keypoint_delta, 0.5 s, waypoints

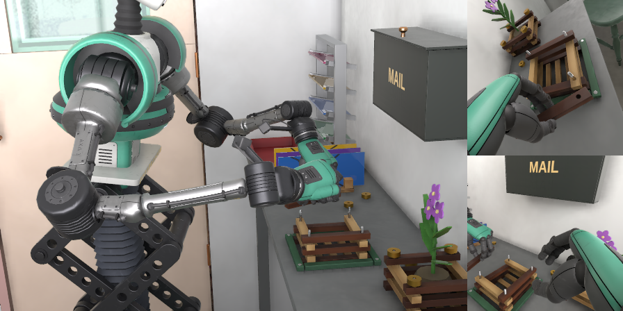R 137 429 1128, 12 71 70, 86 -43 28, 32, tips 15 23 125, 24 71 126, 6 70 125, -10 40 66, -22 39 59. L 173 552 1431, 0 100 1, -42 -1 91, 14, tips 15 -31 125, 24 -60 126, 7 -61 125, -10 -43 56, -22 -42 51. Base. Camera 641, -1 29 96, 100 4 0

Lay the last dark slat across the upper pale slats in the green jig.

R500500500496502499504498501t500500500i500500500m500500500r500500499l500500500 L518484434513500486487500506t501490497i499504499m499506498r500500500l501501501 B499499500
